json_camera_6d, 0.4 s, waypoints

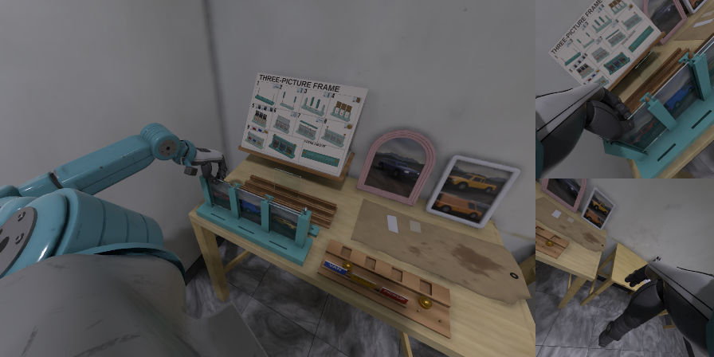R 468 333 102, 0 77 63, 77 -40 49, 96, tips 15 -12 123, 21 106 124, 4 106 125. L -158 6 674, 7 74 67, -58 57 -58, 0, tips 17 -43 122, 22 -56 124, 5 -54 122. Base. Head 51 39. Camera 605, 0 -77 -63
{"right": {"position": [0.468, 0.333, 0.102], "rotation": [-0.636, -0.490, 0.596, 0.772, -0.403, 0.492], "gripper": 0.096, "thumb": [0.015, -0.012, 0.123], "index": [0.021, 0.106, 0.124], "middle": [0.004, 0.106, 0.125]}, "left": {"position": [-0.158, 0.006, 0.674], "rotation": [0.813, 0.347, -0.467, -0.578, 0.574, -0.580], "gripper": 0.000, "thumb": [0.017, -0.043, 0.122], "index": [0.022, -0.056, 0.124], "middle": [0.005, -0.054, 0.122]}, "base": [0.000, 0.000, 0.000], "head": [0.883, 0.688]}

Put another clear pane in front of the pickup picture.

{"right": {"position": [0.468, 0.333, 0.102], "rotation": [-0.636, -0.490, 0.597, 0.772, -0.403, 0.491], "gripper": 0.096, "thumb": [0.015, -0.012, 0.123], "index": [0.021, 0.106, 0.124], "middle": [0.004, 0.106, 0.125]}, "left": {"position": [-0.158, 0.006, 0.674], "rotation": [0.818, 0.345, -0.460, -0.571, 0.577, -0.583], "gripper": 0.004, "thumb": [0.017, -0.037, 0.122], "index": [0.021, -0.060, 0.124], "middle": [0.006, -0.059, 0.122]}, "base": [0.000, 0.000, 0.000], "head": [0.882, 0.688]}
